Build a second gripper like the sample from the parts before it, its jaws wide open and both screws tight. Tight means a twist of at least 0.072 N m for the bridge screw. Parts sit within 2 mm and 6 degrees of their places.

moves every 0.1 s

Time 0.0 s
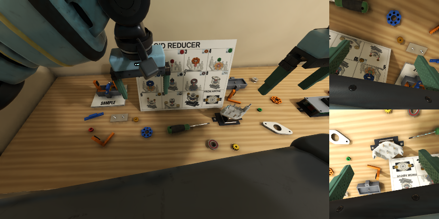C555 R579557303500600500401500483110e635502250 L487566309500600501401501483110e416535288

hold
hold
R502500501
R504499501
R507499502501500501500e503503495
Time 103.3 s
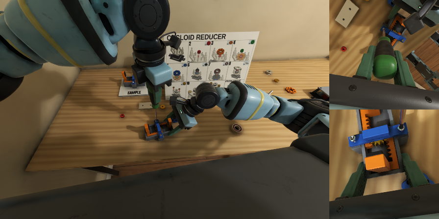C555 R503617302441579481470500595056e610575292 L493571310499600499555500416029e420530289

hold
L500499500
L500496500501498499500
L500494501501485499500
L500495501500471500500
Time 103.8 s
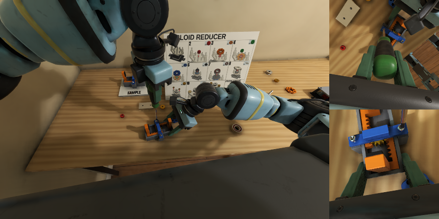C555 R503617302441579481470500595056e610575292 L493570310500600500558500418029e420529288

L500497500500457501500e502492499
L500499500500447501500
L500500501500443500500e500490498
L499500501500443500500
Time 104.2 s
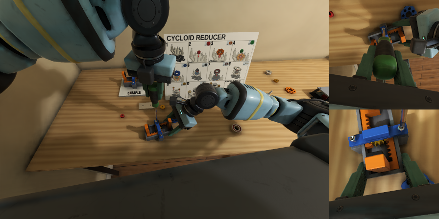C555 R503617302441579481470500595056e610575292 L493570311500600500596500474029e420526288

L498499500501443501500
L499500500500442501500e499489497
L499500500500442500500
L499499500500442500500
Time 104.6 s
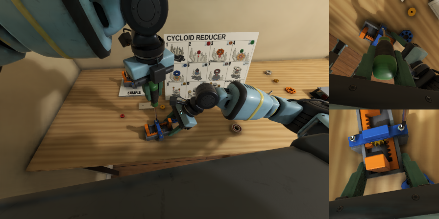C555 R503617302441579481470500595056e610575292 L492570311500600500576500565029e419522287

L499500499500443501500e499491497
L499500499500443501500
L499500499500442501500e500487496
L499499499500442500500
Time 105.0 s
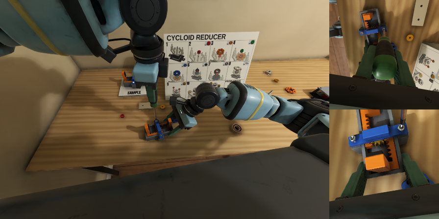C555 R503617302441579481470500595056e610575292 L492570310500600500510500600029e419518285

L500499499500442500500
L500500499500442501500e502488496
L500500499500443501500
L501500498501443500500e501485494
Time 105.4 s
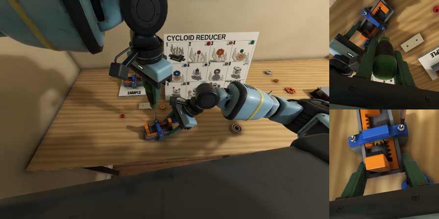C555 R503617302441579481470500595056e610575292 L492570310500600500423500563029e420513284

L501500498500442500500
L501499499500442501500e504485494
L501500500500442501500
L501500500500444500500e505484493
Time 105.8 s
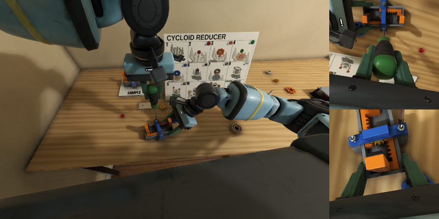C555 R503617302441579481470500595056e610575292 L492570310500600500400500493029e421507281

L500500500500452500500
L500499500501463501500
L501499500500479500500
L500500500500493500500
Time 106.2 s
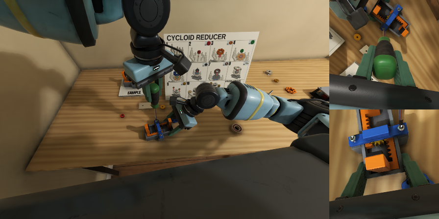C555 R503617302441579481470500595056e610575292 L493569310500600500426500433029e423502279

L500500500
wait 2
L500500500500500500500
hold
L500502501
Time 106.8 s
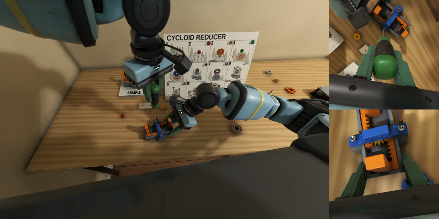C555 R503617302441579481470500595056e610575292 L493570310500600500427500432029e423502279

L500505501
L500507500
L500506500500508500500
L499504500500521500500
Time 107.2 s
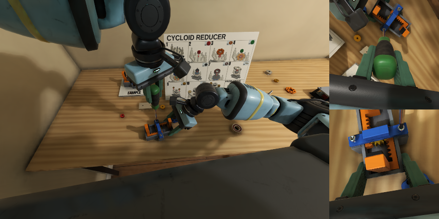C555 R503617302441579481470500595056e610575292 L493571310500600500421500439029e423503280

L499504500500536499500e495510504
L498503500500549499500e495512505
L499503501500556499500
L499503501500558500500e494516506
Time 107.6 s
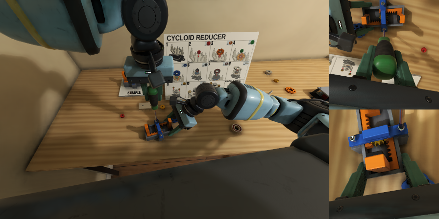C555 R503617302441579481470500595056e610575292 L492571310500600500400500497029e421509282

L499503501500558500500
L498503502500558500500e497514505
L498503502500558500500
L499503502500558500500e498512504
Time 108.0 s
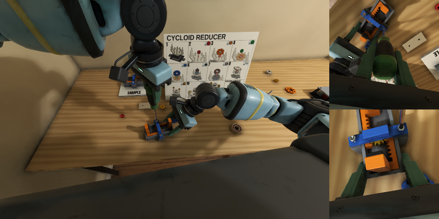C555 R503617302441579481470500595056e610575292 L492572310500600500441500581029e419515284

L499503502500558500500
L499503502500558500500e499513504
L499503502500558500500
L500503502501558500500e499511503
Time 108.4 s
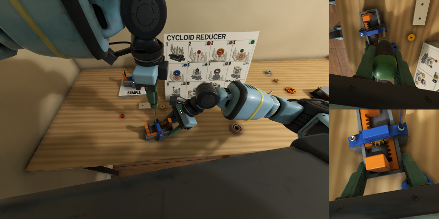C555 R503617302441579481470500595056e610575292 L492571310500600499524501597029e419520286

L500503502501558500500
L500503502501558499500e501509503
L501503502501558499500
L501503502501558499500e500508502
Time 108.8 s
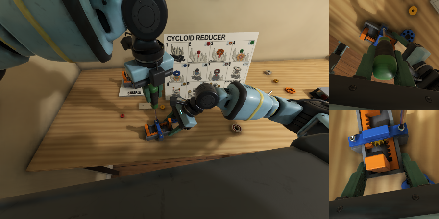C555 R503617302441579481470500595056e610575292 L492572311500600499584501554029e419524287

L501503501501559499500
L501503501501558499500
L501503501501558499500e500510502
L501503500501558499500
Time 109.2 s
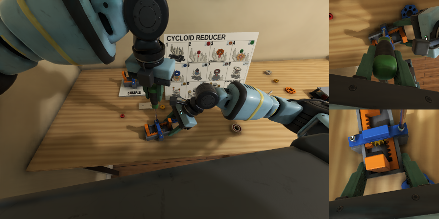C555 R503617302441579481470500595056e610575292 L493572311500600499592500460029e420528288

L501503500501553499500e499506501
L501503500501544499500
L500503501500530499500
L500503501
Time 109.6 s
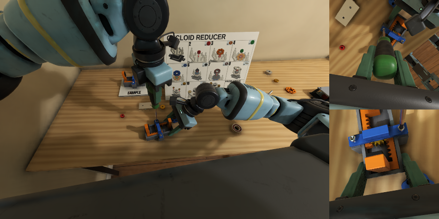C555 R503617302441579481470500595056e610575292 L493572310500600499557499418029e420530288

L500503501501503500500
L501503500501501500500
hold
L500503501
L500501501
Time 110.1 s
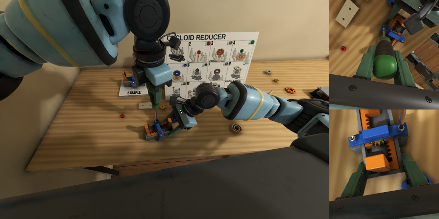C555 R503617302441579481470500595056e610575292 L493572310499600500556500417029e420530289

L500497501
L500494501501492499500
L500493501501479500500
L499496501500466500500e500490498
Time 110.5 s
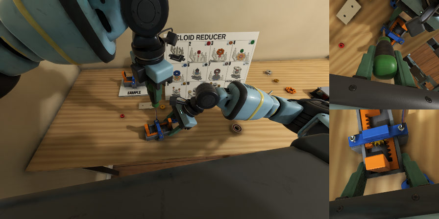C555 R503617302441579481470500595056e610575292 L493570311500600500567500426029e420529288

L500499501500455500500e500490498
L499499501500448500500
L499500500500446501500
L499499500500446501500e500491498
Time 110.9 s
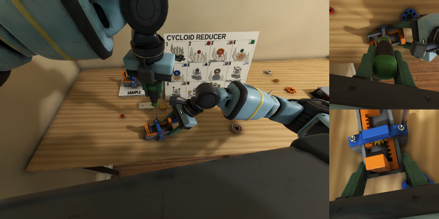C555 R503617302441579481470500595056e610575292 L493569311500600500598500481029e420525287

L499500500500445500500
L499500500501445500500e499489497
L499500500500446501500
L499499499500446501500
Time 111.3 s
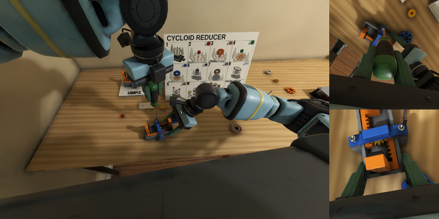C555 R503617302441579481469500595056e610575292 L492570311500600500581500559029e419521286

L499500499500446500500e499491497
L499500499500446500500
L499500499500445500500e500488496
L499500499500445501500
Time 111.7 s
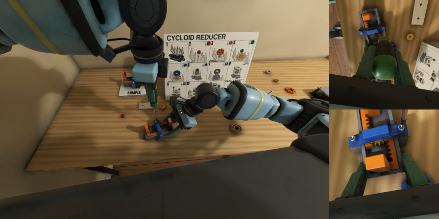C555 R503617302441579481470500595056e610575292 L492570310500600500502500600029e419517285

L500500499500446501500e501488496
L501500499500446500500
L501499499500446500500e501487495
L500499499500450501500
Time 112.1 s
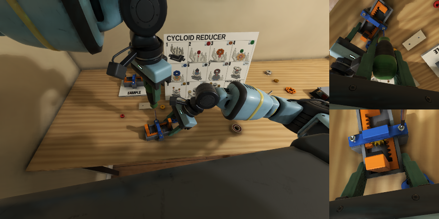C555 R503617302441579481469500595056e610575292 L492570310500600500428500570029e420512283

L500500499500459501500
L500500499500473500500
L500499500500488500500
L500500500500497500500
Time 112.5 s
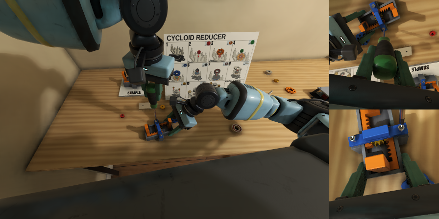C555 R503617302441579481469500595056e610575292 L492570310500600500406500534029e420509282

hold
L500500500
L500500500
L500502499e501497499
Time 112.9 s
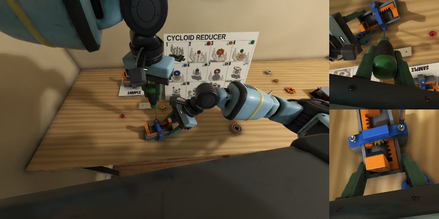C555 R503617302441579481470500595056e610575292 L492570310500600500406500533029e420510282

L500505499
L500507500
L500507500500507500500
L499504500500519500500
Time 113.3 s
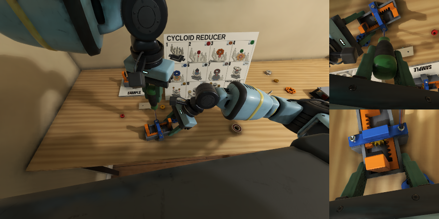C555 R503617302441579481470500595056e610575292 L492572310500600500409500541029e420510283

L499505501500532500500
L499505501500543500500e498511504
L499505502500549500500e499511504
L499504502500551500500e498512504
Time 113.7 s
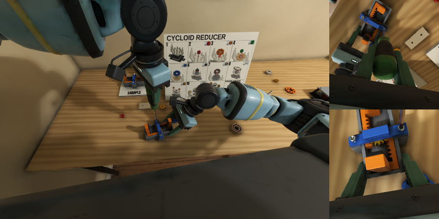C555 R503617302441579481470500595056e610575292 L492572310500600500452500588029e419514284

L499503502500551500500e499512504
L500503502500551500500
L500503502500551500500e500512504
L500503502500552499500
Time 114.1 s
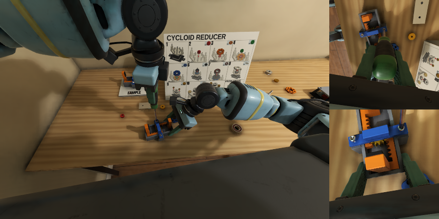C555 R503617302441579481470500595056e610575292 L492572310500600499517501599029e419519286

L500503502501552499500e500509503
L501503502501552499500
L501503502501551499500
L501503501501551499500e500508502
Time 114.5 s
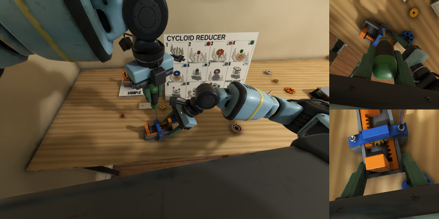C555 R503617302441579482470500595056e610575292 L492572311500600499580501559029e419523287

L501503501501548499500
L501503501501540499500
L501503501501527499500
L501503501501513499500
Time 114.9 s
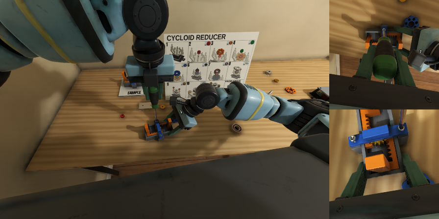C555 R503617302441579482470500596056e611575292 L493572311500600499600500508029e420525288

hold
hold
L501503501501516499500e499501500
L501503501501531499500
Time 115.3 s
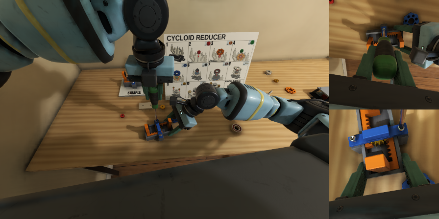C555 R503617302441579482471500596056e611575292 L493572311500600499600500490029e420526288

L502503501501536499500
L502503500500534499500
L501503500500523499500
hold
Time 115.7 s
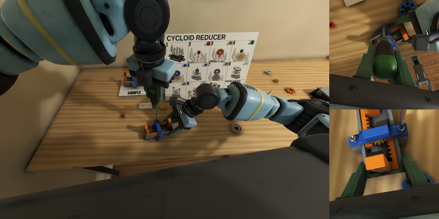C555 R503617302441579482471500596056e611575292 L493572311499600500589500455029e420528288

hold
hold
L501503501500489500500e499498499
L500503501500478500500
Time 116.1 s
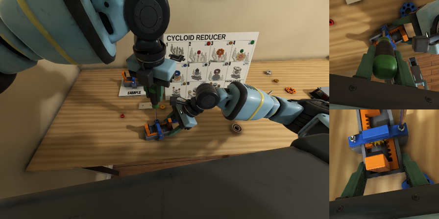C555 R503617302441579482470500595056e611575292 L493572311499600500594500465029e420527288

L500500501501482500500
L500497500
L500492500
L500488500
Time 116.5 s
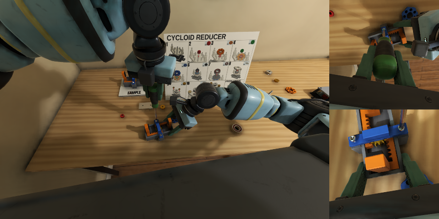C555 R503617302441579481469500595056e611575292 L493570311499600500597501475029e420526288

L500491500500500499500
hold
hold
hold
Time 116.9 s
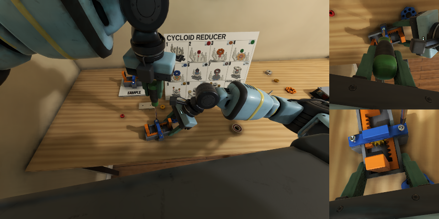C555 R503617302441579481470500595056e610575292 L493569311500600500597500475029e420525287

L501497499500485500500e499493498
L501495497500469500500
L501495495500457501500
L500497493500448501500e501488497
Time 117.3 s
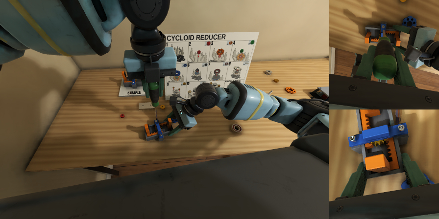C555 R503617302441579481470500595056e610575292 L493567309500600500597500525029e420522287

L501497493500444501500e498485495
L501497493500443500500e498486495
L501498493500443500500e498487495
L501498492500443501500e500486495
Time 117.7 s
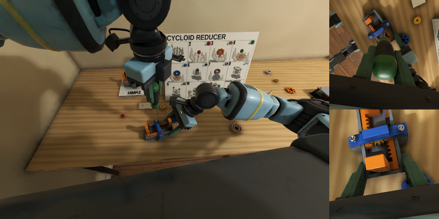C555 R503617302441579481470500595056e610575292 L494566306500600500544500590029e419516285

L501499492500443501500e501484494
L501499492500443501500e501485494
L502499492500443500500e502485494
L502499492501443500500e502483493
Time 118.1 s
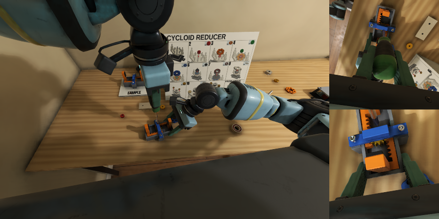C555 R503617302441579481470500595056e610575292 L494566303500600500471500596029e420509282

L502499492500443501500e503482492
L503499492500443500500e504483492
L503500492500443500500e505482491
L503500492500443501500e506481490
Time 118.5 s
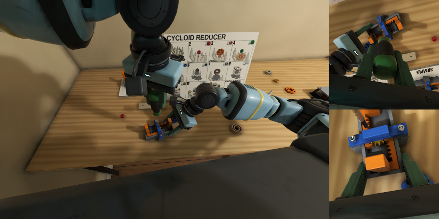C555 R503617302441579481469500595056e610575292 L495566299500600500408500540029e422501278

L503500492500443501500e508480489
L503500493500443500500e508480488
L503500493501443500500e509479487
L503501493500443501500e511480487
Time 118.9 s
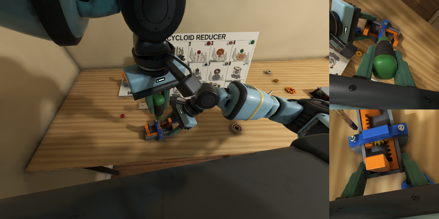C555 R503617302441579481470500595056e610575292 L497566296500600500415500447029e425493273

L503501493500443501500e513479485
L503502494500445500500
L503503495501453500500e506493495
L502504497501464501500e499505505
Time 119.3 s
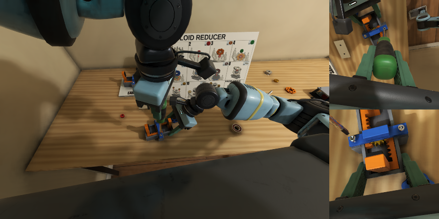C555 R503617302441579481470500595056e610575292 L498567293500600500475500403029e430486269

L501503498500479500500e497507506
hold
hold
hold
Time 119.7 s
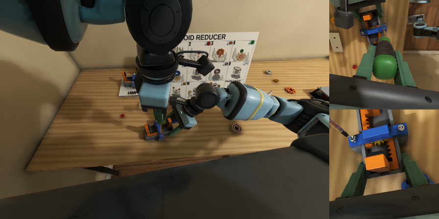C555 R503617302441579481469500595056e610575292 L498568293500600500487500401029e429488270

L499505501
L499509501e498509507
L499510500e497511509
L499508500500502500500e497510508
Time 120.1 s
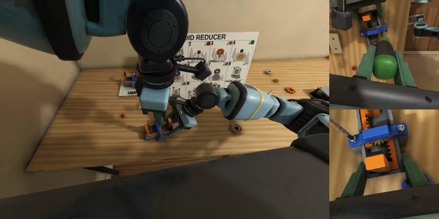C555 R503617302441579481470500595056e610575292 L498571293500600500486500401029e428491272

L499506500500514500500
L499506500500529500500
L499506500500543500500
L499506500500552500500e493519511
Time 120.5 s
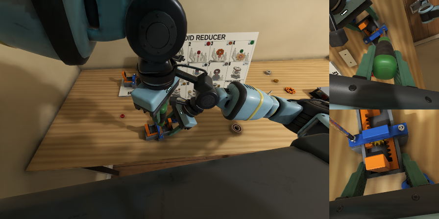C555 R503617302441579481470500595056e610575292 L498571293500600500441500419029e425496276

L498506500500556500500e493519510
L498505500500557500500e493519510
L498505500500558500500e494519510
L498505501500557500500e495518509
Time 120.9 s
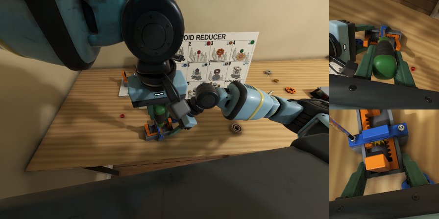C555 R503617302441579481470500595056e610575292 L498571293500600500400500491029e422503280

L498505501500557500500e494520509
L498505502500557500500e496519508
L498505502500558500500e497517507
L498505502500558500500e497518507
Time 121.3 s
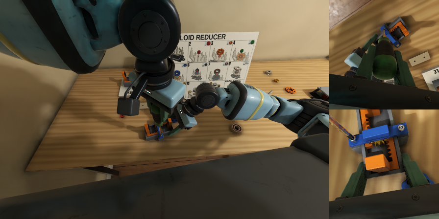C555 R503617302441579481470500595056e610575292 L497571293500600499428501569029e420511283

L499505502500558500500e497516506
L499505502500557500500e500516506
L499505502501557500500e500517506
L500505502501557500500e500515505
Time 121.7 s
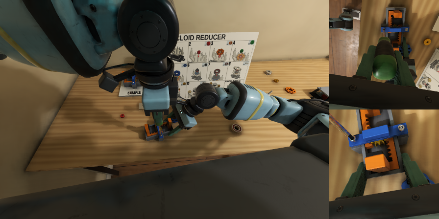C555 R503617302441579481470500595056e610575292 L497571293500600499505501600029e420517285

L500505502501555500500e501509503
L500505502501553500500e501506502
L501505502501554500500e502508503
L501505502501556500500e502512504
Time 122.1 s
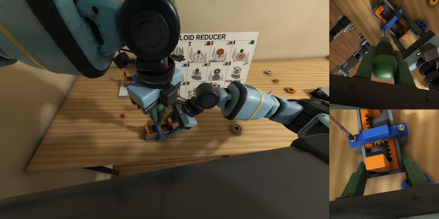C555 R503617302441579481470500595056e610575292 L497571294500600499568500573029e420521287

L501505502501557500500e502513504
L501505502500557500500e501514504
L501505501501558499500e501512503
L501505501501558499500e502512503
